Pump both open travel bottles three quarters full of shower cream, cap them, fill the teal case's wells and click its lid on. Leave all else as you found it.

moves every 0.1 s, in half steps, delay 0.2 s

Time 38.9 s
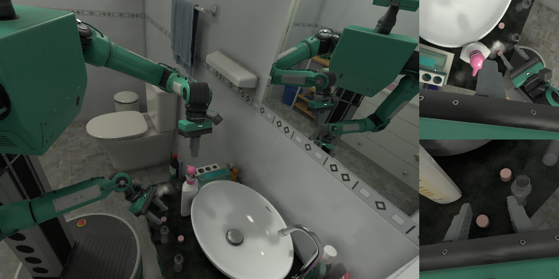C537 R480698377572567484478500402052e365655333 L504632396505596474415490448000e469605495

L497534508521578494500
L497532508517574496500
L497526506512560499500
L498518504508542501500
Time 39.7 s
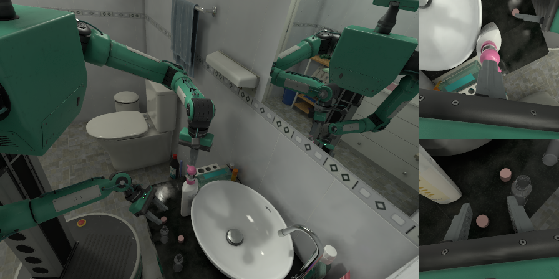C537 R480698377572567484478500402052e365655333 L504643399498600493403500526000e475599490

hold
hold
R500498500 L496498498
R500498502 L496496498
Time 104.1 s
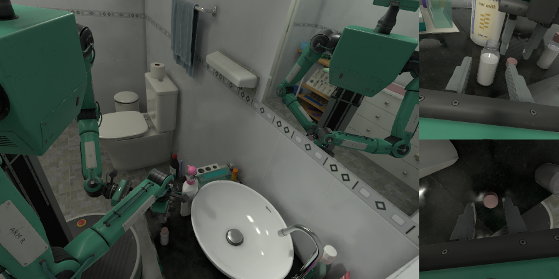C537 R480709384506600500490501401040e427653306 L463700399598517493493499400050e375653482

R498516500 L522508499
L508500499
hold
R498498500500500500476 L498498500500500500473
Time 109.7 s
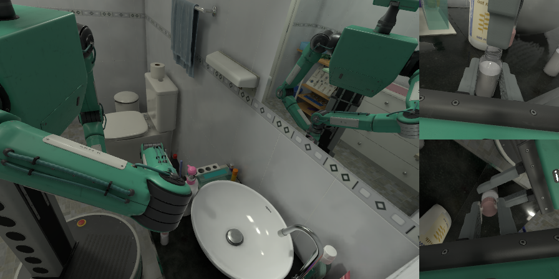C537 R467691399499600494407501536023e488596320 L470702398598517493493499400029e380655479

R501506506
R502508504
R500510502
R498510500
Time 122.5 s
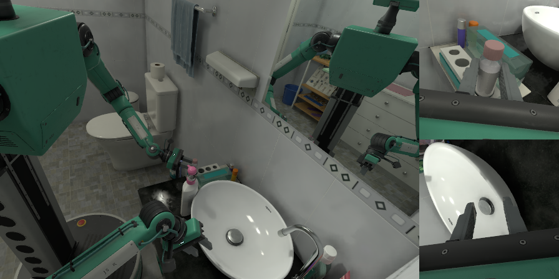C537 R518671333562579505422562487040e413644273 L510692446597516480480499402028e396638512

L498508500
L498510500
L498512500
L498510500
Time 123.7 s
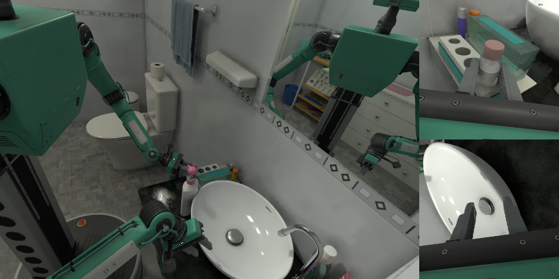C537 R518671333562579505422562487040e412644273 L510699447597516480480499402028e397640509

hold
hold
hold
hold
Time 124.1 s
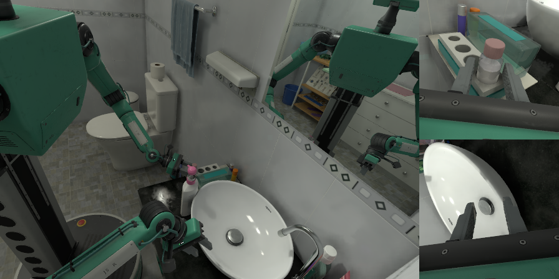C537 R518671333562579505422562487040e413644273 L510700447597516480480499402040e398640509

L481494504
L463492506
L447490508
L445486504502502500500
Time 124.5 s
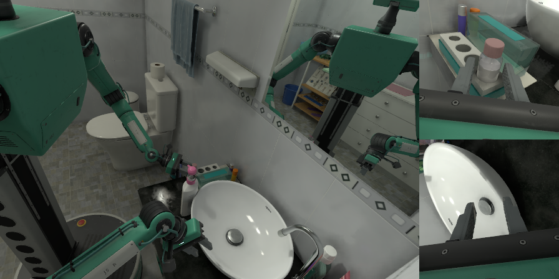C537 R518672333562579505422562487040e412644273 L508700447597516480480499402040e397640509

L449484486506506503500
L458482463509510507500
L465478434511514511500
L472474414513516514500e498504496
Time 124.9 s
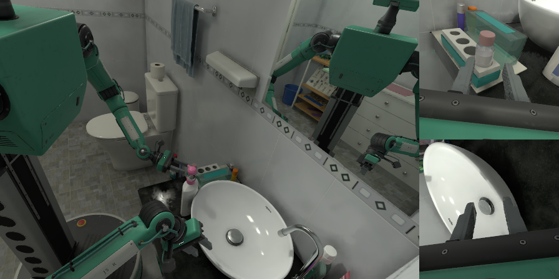C537 R518671333562579505422562487040e412644273 L497697446596518478477501403040e390636513

L473470400512518516500e515506492
L476470395512520518500e531506492
L476470393512520519500e548508489
L478470393512520519500e564508487
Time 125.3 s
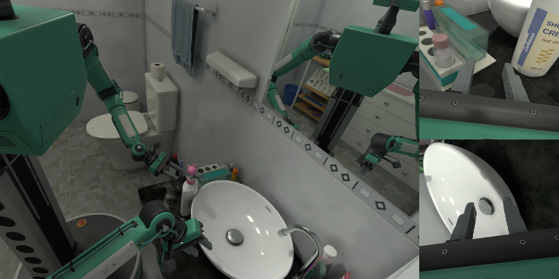C537 R518671333562579505422562487040e413644273 L491692428590530469466506406040e390637513

L478472393514522520500e577508483
L478472393514522520500e585508476
L478474393514522522500e593508466
L480474393513524524500e600508455
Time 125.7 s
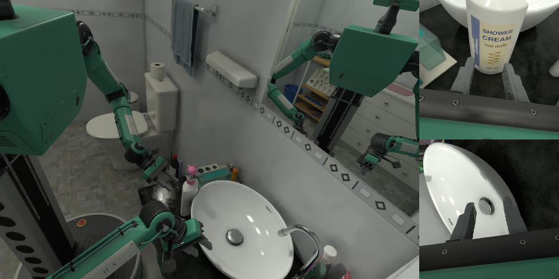C537 R518672333562579505422562487040e413644273 L487686406580545460452509413040e401639510

L484478391513526526500e607504444
L486484392515528528500e612498435
L490494392515532530500e617490425
L493504401514532532500
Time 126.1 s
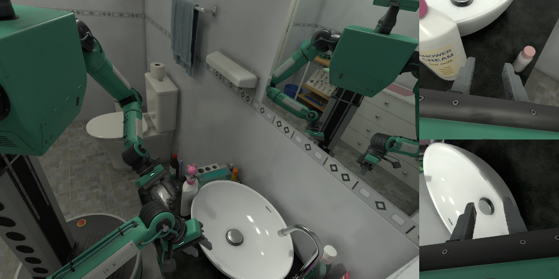C537 R518671333562579505422562487040e413644273 L483681384563562453436507424040e421641501

L499512423513526528500
L500514450510518521500
L501510476505510511500
hold
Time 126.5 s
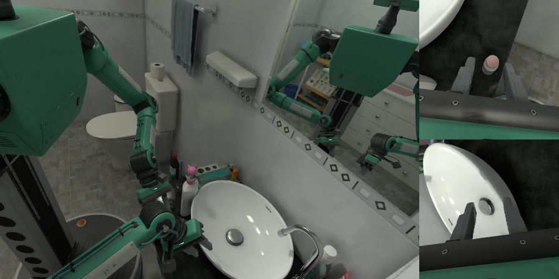C537 R518672332562579505422562487040e412644273 L483683364538578450420500440040e445638483

L498498502
hold
hold
hold
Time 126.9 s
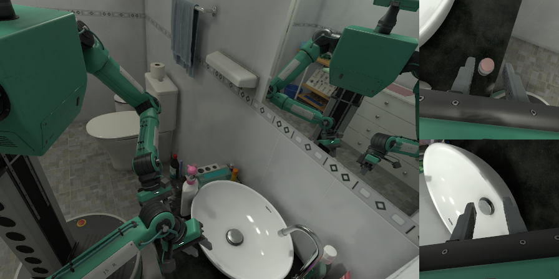C537 R518671332562579505422562487040e412644273 L483684363536579450419499441040e446637482

hold
hold
hold
L502512498
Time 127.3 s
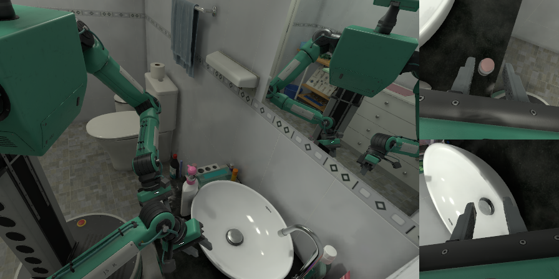C537 R518672332562579505422562487040e412644273 L483684363536579450419499441040e446637482

L507526493
L510536485
L512536481
L508534487
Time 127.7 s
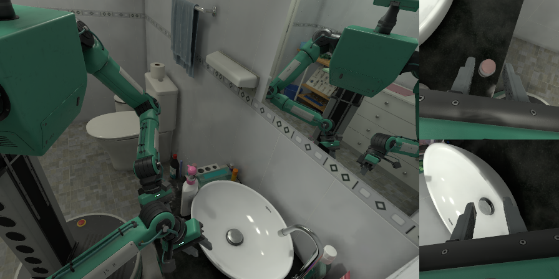C537 R518672332562579505422562487040e412644273 L484687362536579450419499441040e446638481

L503526492
L500514500
L500504502
hold
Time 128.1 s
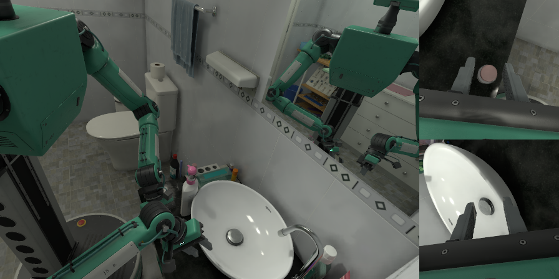C537 R518672332562579505422562487040e412644273 L486694359536579450419499441040e445640477

L498498500500500500479
hold
hold
L500498502
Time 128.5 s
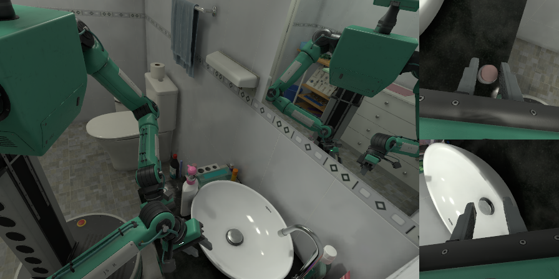C537 R518672332562579505422562487040e412644273 L486694359536579450419499441023e445640477

hold
L500498502500500500495
hold
hold
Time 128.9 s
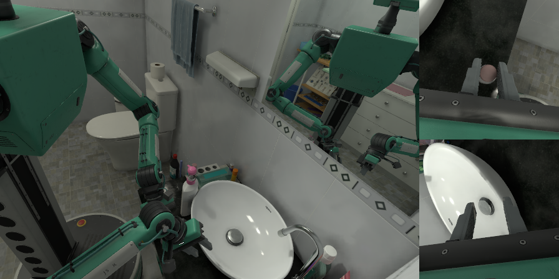C537 R518672332562579505422562487040e412644273 L486694359536579450419499441023e445640477

hold
L498478502e514490504
L497456506
L498434520
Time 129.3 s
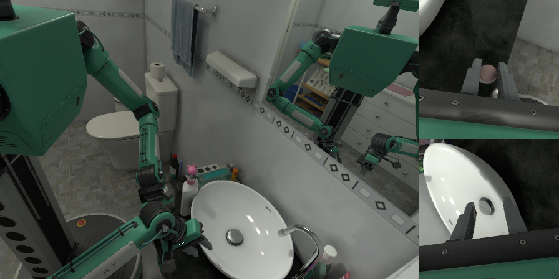C537 R518672332562579505422562487040e412644273 L486694359536579450419499441023e445640477

L493424539
L495426562
L494440582
L499454595500496500500e488456589
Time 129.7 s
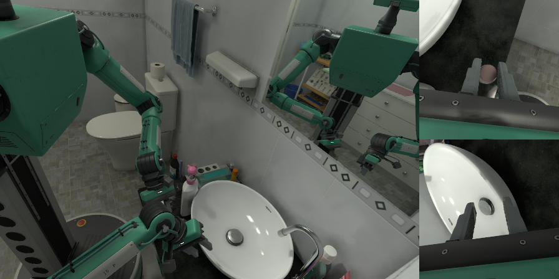C537 R518672332562579505422562487040e412644273 L485681365536579450419499441023e448636482

L504458601500492500500e481454590
L512464604500486500500e472456587
L516468605500482500500e464458582
L524470605498478500500e463456576
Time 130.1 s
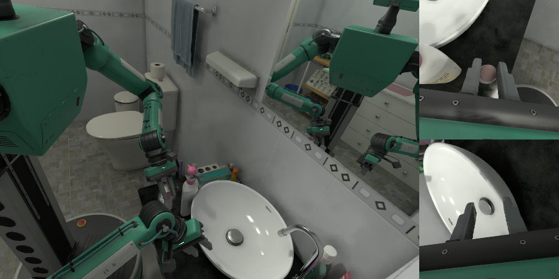C537 R518672333562579505422562487040e412644273 L486671384537579451422499438023e446627500

L530472604498476500500e464454570
L538474603500476500500
L543474602500474500500
L547476598500474498500
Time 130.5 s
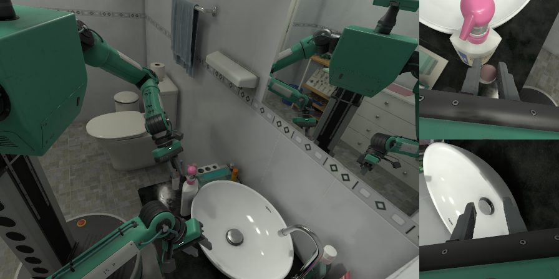C537 R518671333562579505422562487040e412644273 L492665406545578457433498426023e438618516

L553478597500472498500
L559482596500472500500
L564486592500472500500
L564496588500474498500e492472519
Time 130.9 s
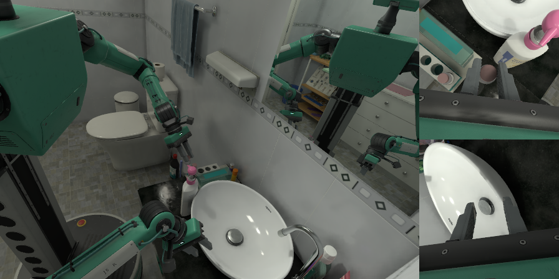C537 R518671333562579505422562487040e412644273 L502661427552578466448498415023e431610527

L559508579500476498500e494480513
L548526568498480500500
L538540555500486500500
L524548537500492500500
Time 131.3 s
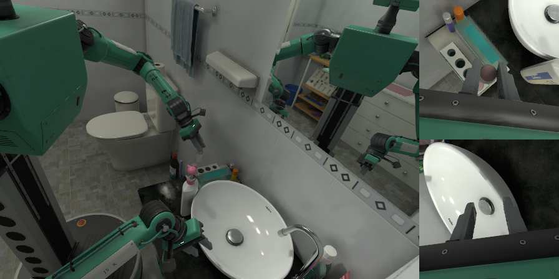C537 R518671333562579505422562487040e412644273 L515661444558578476464497407023e429604531

L510550517
L502552504500498498500
L498552500
L498546500
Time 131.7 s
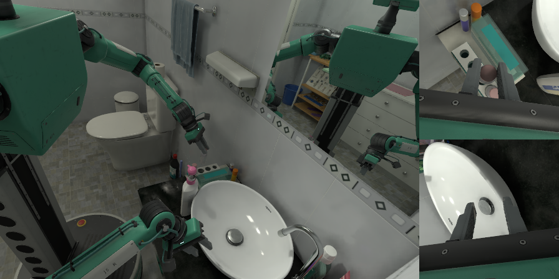C537 R518671333562579505422562487040e412644273 L520672451559578478469497405023e428606531

L498538500
L498522500
hold
hold
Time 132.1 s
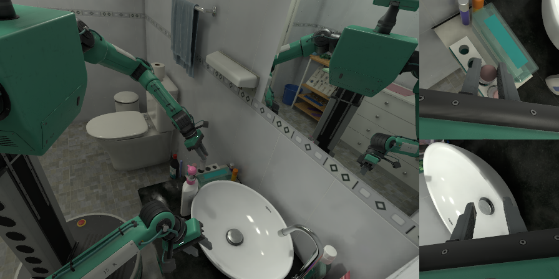C537 R518671333562579505422562487040e412644273 L520681451559578479469497405023e427611528

hold
hold
hold
L498496498
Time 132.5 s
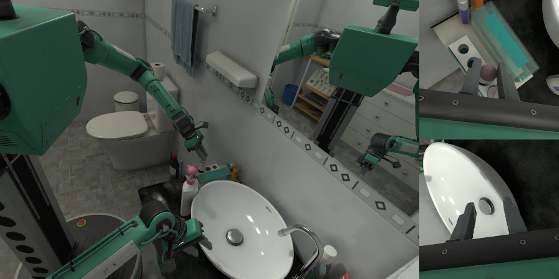C537 R518671333562579505422562487040e412644273 L520682451559578479469497405023e427611528

hold
hold
hold
L494508497
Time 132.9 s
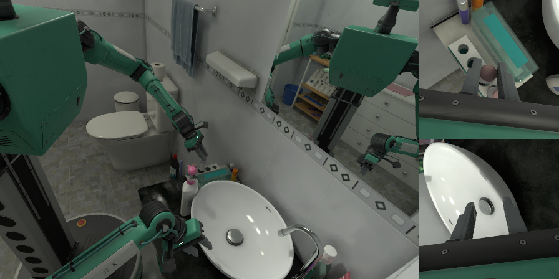C537 R518671333562579505422562487040e412644273 L520681451559578479469497405023e427611528

L490516497
L490524499
L496524500
L498526500
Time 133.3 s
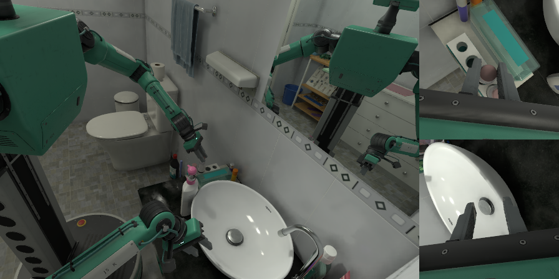C537 R518671333562579505422562487040e412644273 L519684450559578478469497405023e426612527

L498528498e507508491
L498528498e507508493
L498522500500500500511e505510493
L496514500
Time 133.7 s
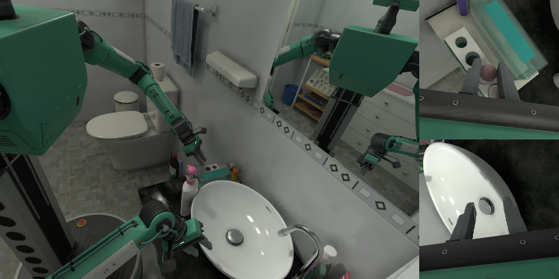C537 R518671333562579505422562487040e412644273 L519690450559578479469497405023e426614526

hold
hold
hold
hold
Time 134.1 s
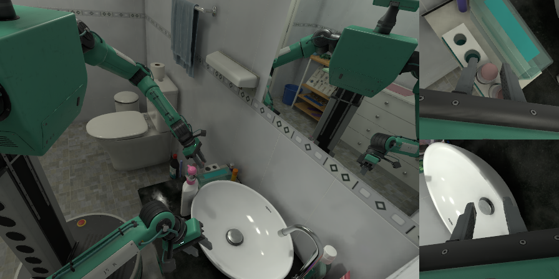C537 R518671333562579505422562487040e412644273 L519692450559578479469497405034e426616525

L494478501
L490460503
L496450504
L507454505500502498500
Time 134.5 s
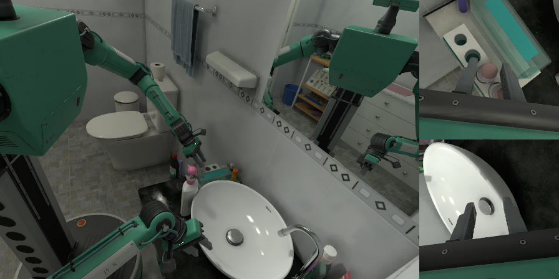C537 R518672333562579505422562487040e412644273 L519690451559578479469497405034e426615525

L537454510498502496500
L565456516499502494500
L590468521499502492500
L604484522499500492500
